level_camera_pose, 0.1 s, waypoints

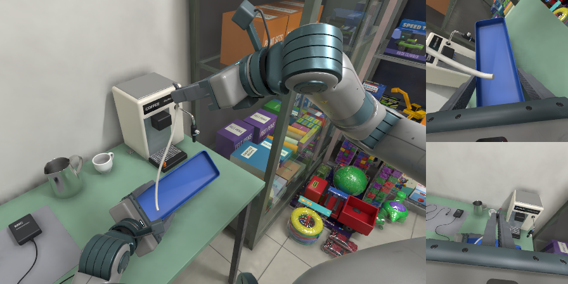R -56 234 445, -72 48 50, 57 0 82, 6. L -133 576 452, 19 46 87, 54 69 -48, 100. Camera 648, 2 62 78, 100 -3 0
R486559361428548550557500582006 L467644363519546587554569452100

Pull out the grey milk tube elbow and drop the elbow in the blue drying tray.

R487560364428548549556500583000 L467643363522550584558562448089
